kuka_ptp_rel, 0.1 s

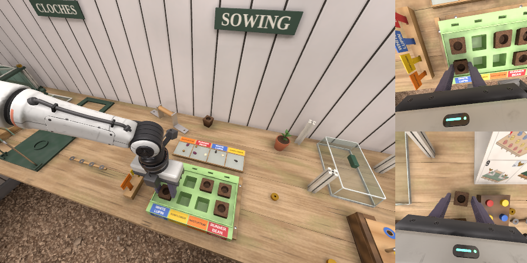R joints 97 97 -122 59 -72 53 -17, 297 -778 48, 25 -12 -96, -43 -90 0, 64. L joints 100 28 -120 116 87 -63 71, 365 104 57, 0 0 -100, -28 -96 0, 43. Torso joints 391. Base. Head 0 46. Camera 151 0 561, 69 0 -72, 0 -100 0

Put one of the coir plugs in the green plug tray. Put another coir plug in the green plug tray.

R: PTP_REL {A1 0.01, A2 0.01, A3 0.02, A4 0.03, A5 -0.05, A6 0.01, A7 0.03}
L: GRIP(38.3)
